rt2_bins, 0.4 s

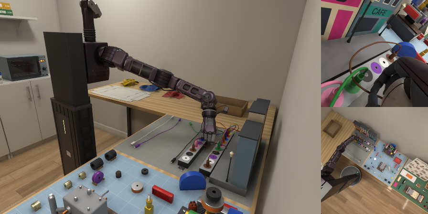R 125 -760 44, 3 -8 -100, -90 -44 0, 0, tips 15 32 90, 16 44 91, 6 37 55, -9 36 48, -18 34 44. Base. Camera -612 -1045 490, 74 58 -35, 63 -78 3

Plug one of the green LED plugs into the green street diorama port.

0 128 128 128 128 128 128 231 128 123 129 127 134 129 128 127 131 128 127 133 128 128 129 128 128 128
